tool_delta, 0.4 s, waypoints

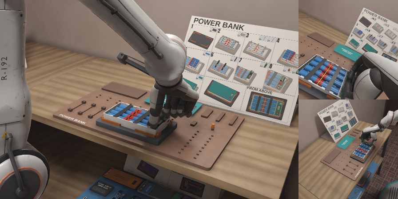R 48 486 876, -18 98 10, 49 0 87, 0, tips 25 50 152, 26 82 154, 9 61 101, -14 57 90, -30 56 81. Camera 527, 2 43 90, 100 -4 0

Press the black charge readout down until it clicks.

R499497510501500500500t499501501i500499501m500500493r500501494l500502495
